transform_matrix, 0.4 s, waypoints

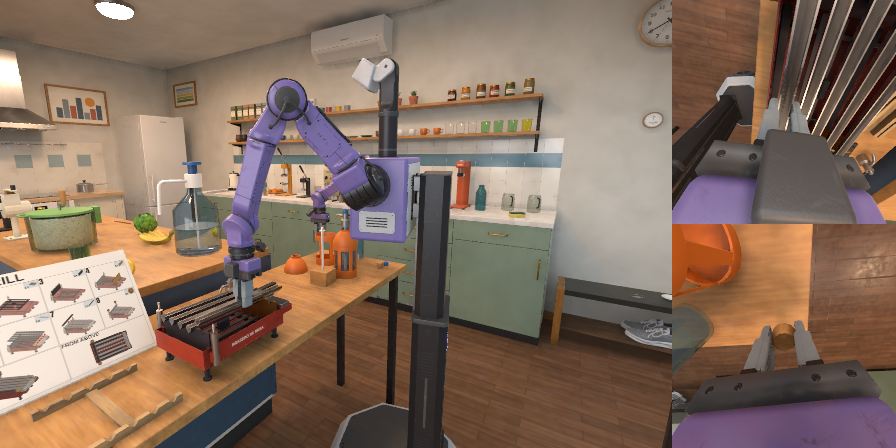R 520 -562 109, 0 0 -100, 99 -14 0, 30. L 357 397 153, 1 3 -100, 97 -23 0, 17. Base. Camera -172 1138 540, 33 -92 -20, -94 -33 -1
right matrix: 0.137 0.991 -0.004 0.520 0.991 -0.137 0.002 -0.562 0.001 -0.005 -1.000 0.109; gripper: 0.030
left matrix: 0.231 0.973 0.008 0.357 0.972 -0.231 0.033 0.397 0.034 0.000 -0.999 0.153; gripper: 0.017
base: 0.000 0.000 0.000

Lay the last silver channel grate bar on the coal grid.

right matrix: 0.137 0.991 -0.004 0.521 0.991 -0.137 0.002 -0.562 0.002 -0.004 -1.000 0.108; gripper: 0.020
left matrix: 0.231 0.973 0.008 0.357 0.972 -0.231 0.033 0.398 0.034 0.000 -0.999 0.142; gripper: 0.000
base: 0.000 0.000 -0.001
